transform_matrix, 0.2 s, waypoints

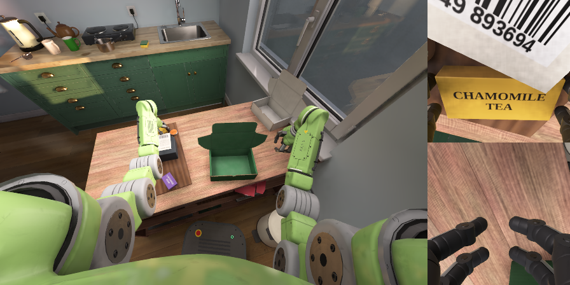R 549 -298 898, 18 7 -98, -98 1 -18, 22, tips 19 -19 147, 18 19 147, -18 19 147, -18 -19 147. L 634 418 808, 16 18 -97, -73 69 0, 126, tips 18 73 147, 18 -73 147, -18 -73 147, -18 73 147. Base. Camera 106 7 1521, 57 5 -82, 9 -100 0
right matrix: -0.002 -0.983 0.181 0.549 -0.997 0.015 0.071 -0.298 -0.073 -0.181 -0.981 0.898; gripper: 0.022; thumb: 0.019 -0.019 0.147; index: 0.018 0.019 0.147; middle: -0.018 0.019 0.147; ring: -0.018 -0.019 0.147
left matrix: -0.666 -0.728 0.164 0.634 -0.706 0.686 0.176 0.418 -0.240 0.001 -0.971 0.808; gripper: 0.126; thumb: 0.018 0.073 0.147; index: 0.018 -0.073 0.147; middle: -0.018 -0.073 0.147; ring: -0.018 0.073 0.147
base: 0.000 0.000 0.000

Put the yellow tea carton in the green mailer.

right matrix: -0.002 -0.984 0.181 0.549 -0.997 0.015 0.071 -0.298 -0.073 -0.180 -0.981 0.898
left matrix: -0.666 -0.728 0.165 0.634 -0.706 0.686 0.176 0.418 -0.242 0.001 -0.970 0.808; gripper: 0.122; thumb: 0.018 0.067 0.147; index: 0.018 -0.067 0.147; middle: -0.018 -0.068 0.147; ring: -0.018 0.067 0.147
